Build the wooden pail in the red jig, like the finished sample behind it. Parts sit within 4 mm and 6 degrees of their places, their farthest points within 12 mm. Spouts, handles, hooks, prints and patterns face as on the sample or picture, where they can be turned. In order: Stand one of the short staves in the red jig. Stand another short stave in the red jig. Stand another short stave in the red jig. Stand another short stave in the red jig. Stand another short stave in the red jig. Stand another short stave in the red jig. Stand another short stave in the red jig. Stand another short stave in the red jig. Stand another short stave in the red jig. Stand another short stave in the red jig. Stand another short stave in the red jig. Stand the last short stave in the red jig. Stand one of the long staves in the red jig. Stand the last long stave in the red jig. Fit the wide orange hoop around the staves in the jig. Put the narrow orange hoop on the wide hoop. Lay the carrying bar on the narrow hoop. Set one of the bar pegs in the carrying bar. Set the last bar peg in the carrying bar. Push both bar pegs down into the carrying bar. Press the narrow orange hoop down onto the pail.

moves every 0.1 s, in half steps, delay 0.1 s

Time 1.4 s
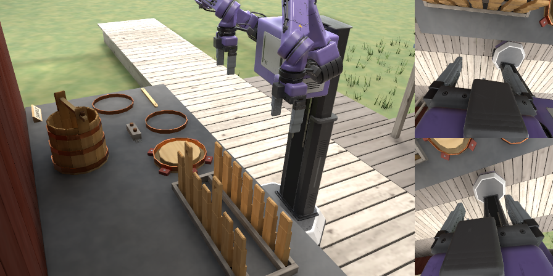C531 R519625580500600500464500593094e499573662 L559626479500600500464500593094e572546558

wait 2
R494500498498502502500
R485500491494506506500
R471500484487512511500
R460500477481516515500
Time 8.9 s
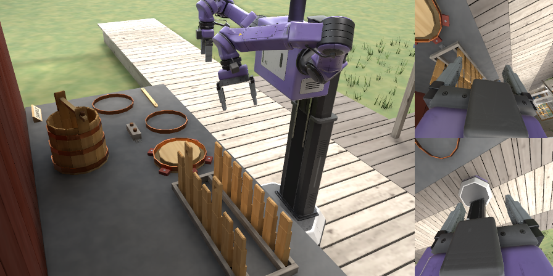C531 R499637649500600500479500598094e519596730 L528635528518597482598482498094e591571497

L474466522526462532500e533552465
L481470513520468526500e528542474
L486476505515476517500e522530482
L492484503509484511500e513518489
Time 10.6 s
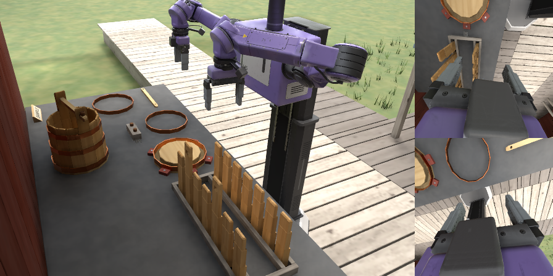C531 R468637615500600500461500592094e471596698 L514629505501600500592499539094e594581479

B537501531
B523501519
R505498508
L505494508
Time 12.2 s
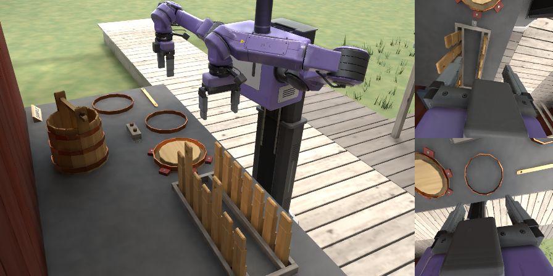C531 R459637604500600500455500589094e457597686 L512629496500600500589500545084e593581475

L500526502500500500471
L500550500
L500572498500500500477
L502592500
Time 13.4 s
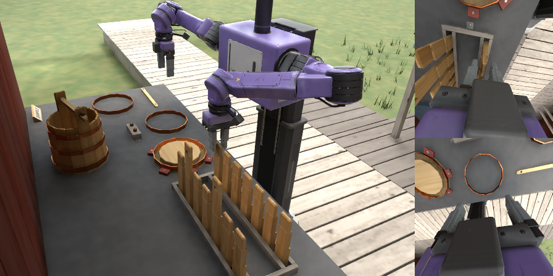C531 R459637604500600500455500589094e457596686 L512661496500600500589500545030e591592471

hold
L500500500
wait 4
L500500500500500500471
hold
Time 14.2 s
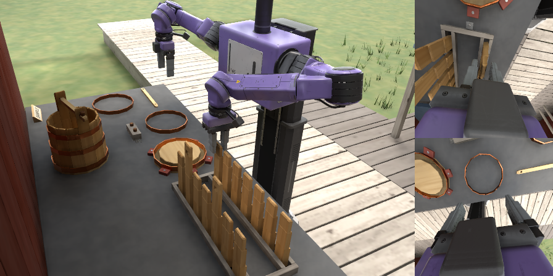C531 R459637604500600500455500589094e457596686 L512661496500600500589500545010e591592471

hold
hold
L500496500
L500486500
L500470500
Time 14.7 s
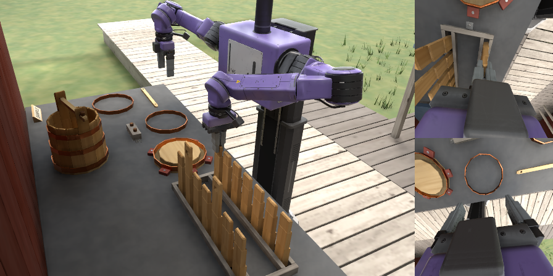C531 R459637603500600500455500589094e457596686 L512660496500600500589500545008e591592471

L500446500
L498430506500498498500
L491424517500492498500
L479436534500482500500e473462512
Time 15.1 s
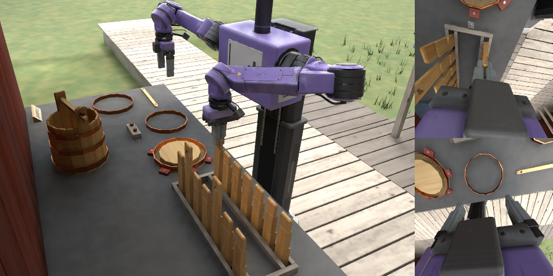C531 R459637603500600500455500589094e457596686 L512651497500600500589500546008e591587472

L465458557500470500500e451458514
L454480579500460500500
L444494596500450500500
L439500606500446500500
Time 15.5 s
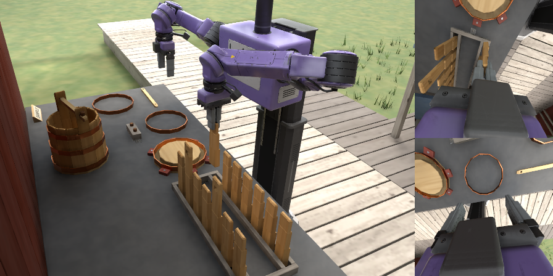C531 R459637603500600500455500589094e457597686 L506644507501600500578500562008e580578476

L437502609500444500500e398444548
L435504609502442502500e399452556
L435504609502442502500e403458564
L435504609502442502500e406460577
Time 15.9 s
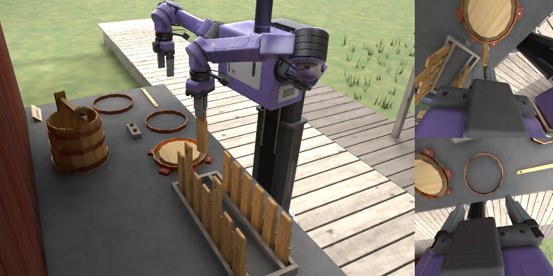C531 R459637604500600500455500589094e457596686 L494644527501600500552500586008e561568486

L437502609500444502500e411464585
L437502607500444502500e417470590
L442504600500448502500
L451512584502456502500
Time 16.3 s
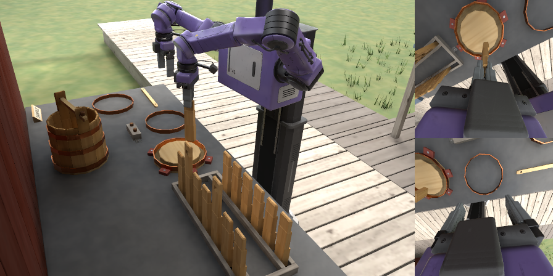C531 R459637604500600500455500589094e457596686 L483645546501600499519501598008e546562503

L463528561502468502500
L477538538502478502500
L489540517
L496530506
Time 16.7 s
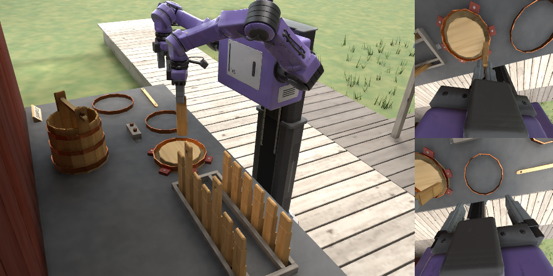C531 R459637604500600500455500589094e457596686 L477651558500600500499500600008e538562511

hold
L500506498500500500500
hold
hold
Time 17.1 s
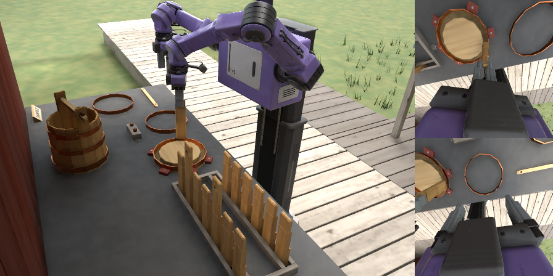C531 R459637604500600500455500589094e457596686 L476653557500600500499500600008e538563511

hold
L500506500
L498512500
L498522500e490514495
L500526500
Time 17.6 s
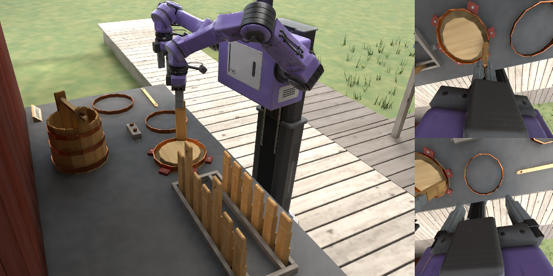C531 R459637604500600500455500589094e457597686 L476654557500600500499500600008e537564511

L500526500
L500520500500498500500
L502512500
hold
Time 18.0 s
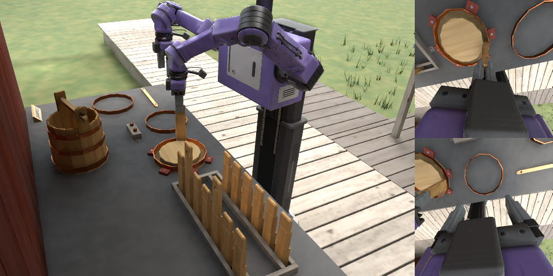C531 R459637604500600500455500589094e457597686 L476659557500600500498500600008e535566511

hold
hold
L500500498500500500522
hold
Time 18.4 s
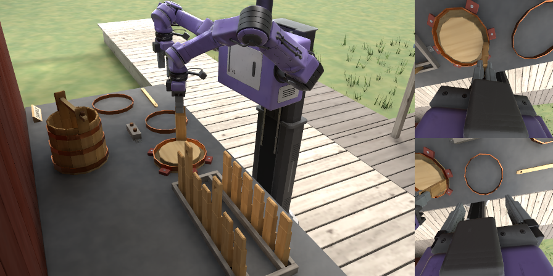C531 R459637604500600500455500589094e457597686 L476659557500600500498500600013e535566511

L500500500
hold
L500498500
L500490500
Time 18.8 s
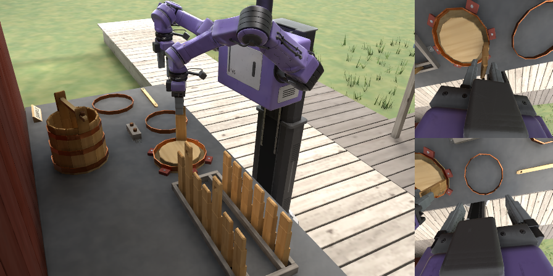C531 R459637604500600500455500589094e457597686 L476659557500600500498500600030e535566511

L500478498
L504458494500504500500
L509444485500508500500
L521446464500516500500e541486461
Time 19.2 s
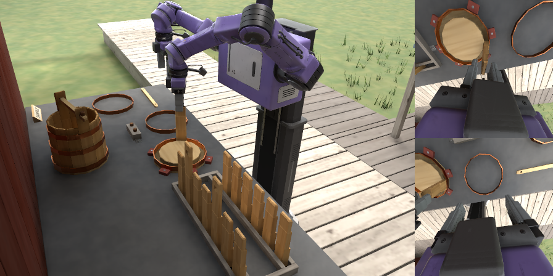C531 R459637604500600500455500589094e457597686 L477653556500600500500500600030e538563510

L535460441500526500500e553496440
L549476416500536500500e564506421
L558486400500542500500e577514414
L561492390500546498500e585524412
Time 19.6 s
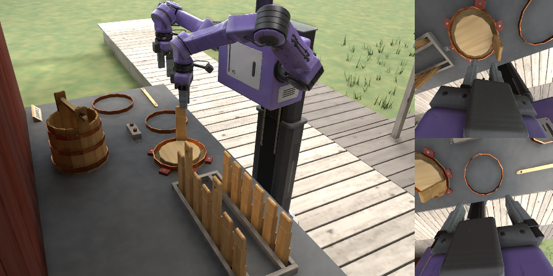C531 R459637604500600500455500589094e457596686 L486647541499600500523500597030e549563497

L563496389500548498500e591532417
L565496389500548498500e596538423
L565496389498548500500e600542432
L565496389498548500500e601548442
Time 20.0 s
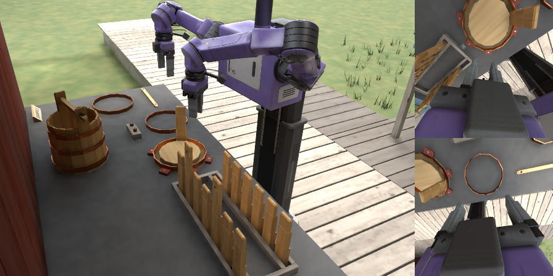C531 R459637604500600500455500589094e457597686 L496646523500600501547499588030e567570483

L565496389498548498500e602552450
L563494389498546498500e602556460
L563494391498546498500e597558470
L563496391498546498500e596560478
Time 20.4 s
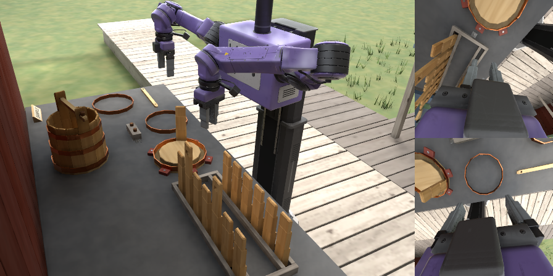C531 R459637604500600500455500589094e457597686 L507645503500600501571500571030e586580475

L563498395498546498500
L554512406498540500500
L542526423500534500500
L528548450500522498500
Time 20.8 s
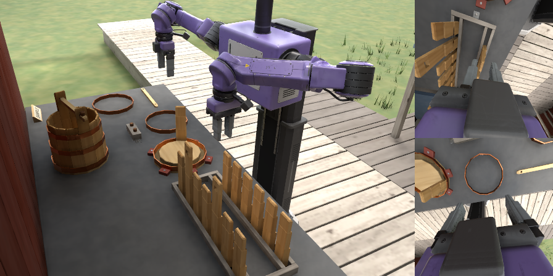C531 R459637603500600500455500589094e457597686 L517646486499600501587500550030e600591473

L516558471498512498500
L507562489
L502554496498502500500
L502544500
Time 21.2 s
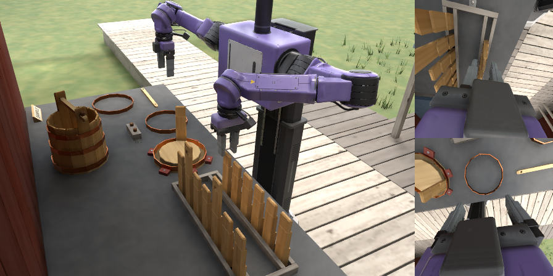C531 R459637604500600500455500589094e457597686 L519658482500600500589500545030e602595472

L500534500
L500520500
hold
hold
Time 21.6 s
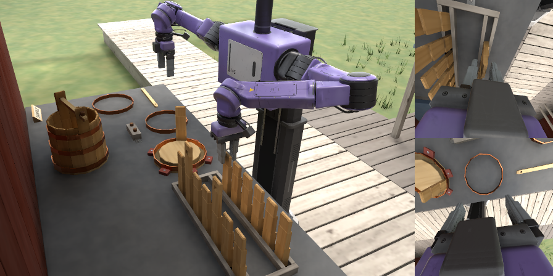C531 R459637604500600500455500589094e457597686 L519661482500600500589500545030e601596472

hold
L500500500500500500470
hold
hold
hold
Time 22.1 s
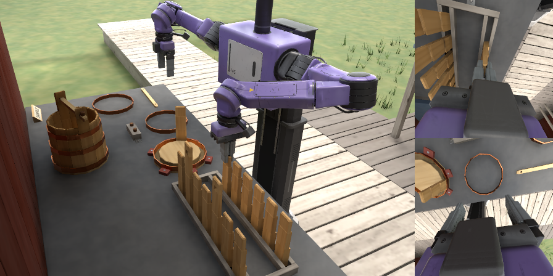C531 R459637604500600500455500589094e457597686 L519661482500600500589500545008e601596472

L500494500
L500484500
L500464500
L500442500
L497428508500498500500e500482504
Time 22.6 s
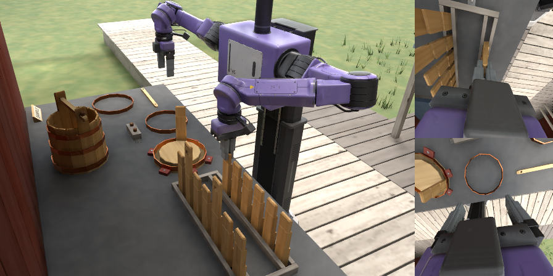C531 R459637603500600500455500589094e457597686 L519656482500600500589500545008e602595472

L492428521500494500500e492478503
L483444543500488500500
L471470566500480500500
L461492589500474500500
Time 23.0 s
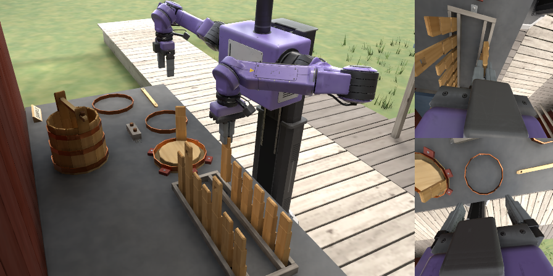C531 R459637603500600500455500589094e457597686 L516645489500600500586500551008e599590473

L454506605500470500500
L451510612502466500500
L451514616502466500500e406448521
L451514616502466500500e402452526
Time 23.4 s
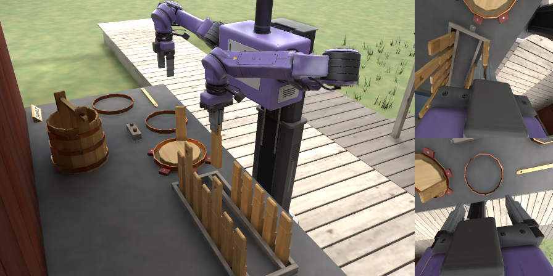C531 R459637604500600500455500589094e457596686 L508647508501600499574500567008e584579475

L451514616502466502500e399454536
L451512616502466502500e398454546
L451514616500466502500e397458556
L451514616500466500500e397464564
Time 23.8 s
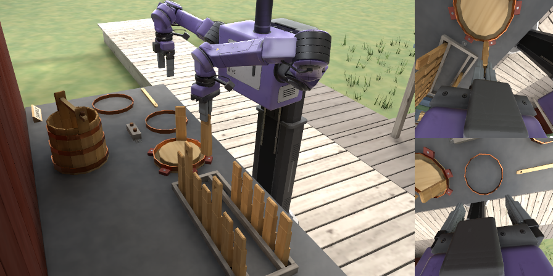C531 R459637603500600500455500589094e457596686 L499649529501600499558500581008e565570483

L449514614502466500500e402470572
L451514608502472502500e412480571
L453512593502482502500
L462510573
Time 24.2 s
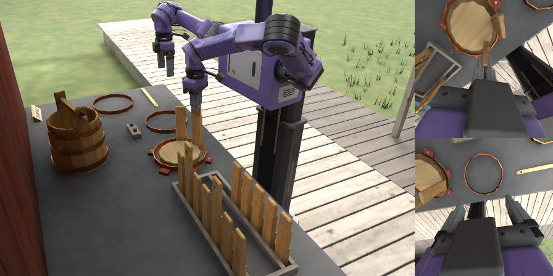C531 R459637604500600500455500589094e457597686 L490652549501600499543500590008e548566497

L470506548
L482504527
L491502511
hold
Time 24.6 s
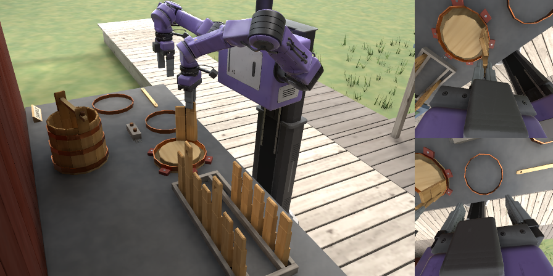C531 R459637604500600500455500589094e457597686 L486653555501600500542500591008e542566502

hold
hold
L498506500500498500500
L496512502
L496522502
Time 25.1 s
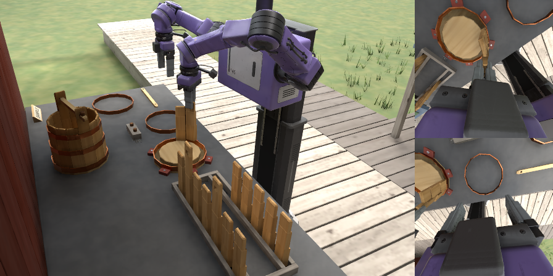C531 R459637604500600500455500589094e457597686 L486653555501600500542500591008e542566502

L498526502
L500528500
L500524500
Le492508497
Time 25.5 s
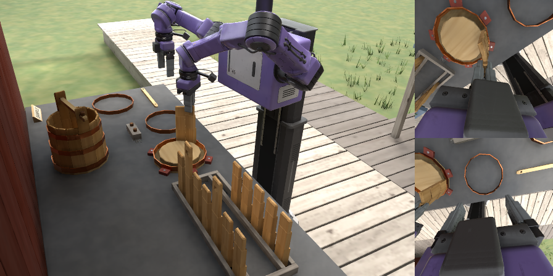C531 R459637604500600500455500589094e457597686 L486659556501600500541500591008e540568502

hold
hold
hold
L500500500498500500522
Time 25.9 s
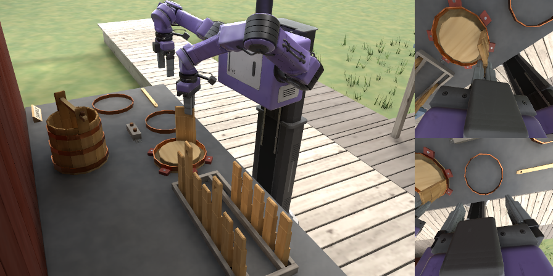C531 R459637604500600500455500589094e457596686 L486659556501600500541500591008e539568502

hold
hold
hold
hold
L502488498
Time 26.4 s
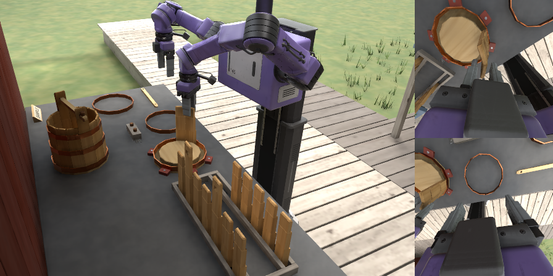C531 R459637604500600500455500589094e457596686 L485659556501600499541500591030e539568503

L502474498
L505454490500502502500
L510442479502506500500e538486479
L522446452502512500500e553494458
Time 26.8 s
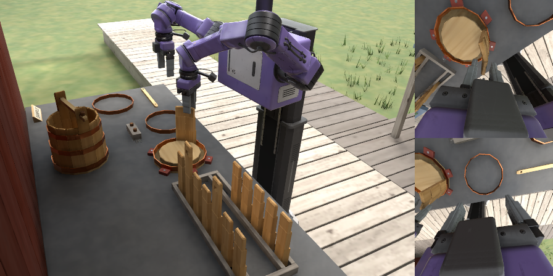C531 R459637604500600500455500589094e457596686 L486654555500600499542501591030e543565501

L534462424500516500500e567504439
L546480401500522500500e582514426
L553490386500524500500e592526423
L558494380500526498500e602534424
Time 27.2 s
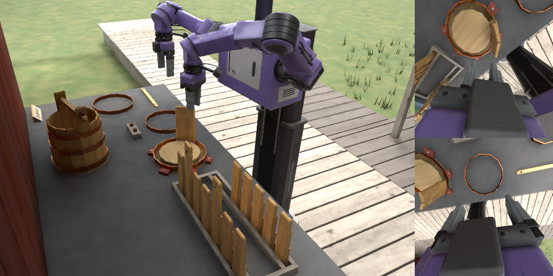C531 R459637604500600500455500589094e457597686 L492647541499600500552500586030e557567489

L558494378498528498500e606542432
L558494378498528498500
L558496376498528500500
L558496376500528500500
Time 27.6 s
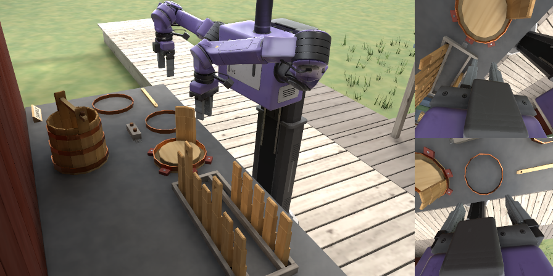C531 R459637604500600500455500589094e457597686 L504646516500600500567500574030e577576478

L558496378500528498500e603560470
L558494378498526498500e596564478
L558496376498526498500
L558496376498528498500
